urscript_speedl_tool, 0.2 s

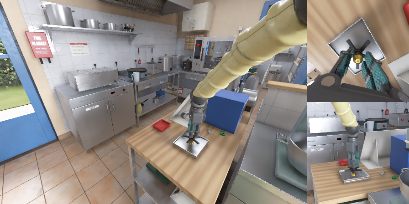R 229 461 567, 0 100 0, 8 0 100, 34. Base. Camera 551, 0 42 91, 100 0 0

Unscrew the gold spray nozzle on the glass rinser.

speedl(in_tool([0.000, 0.000, 0.001, 0.01, -0.02, 2.06]), a=5)
rq_move(178)
set_base([0.000, 0.000, 0.00])
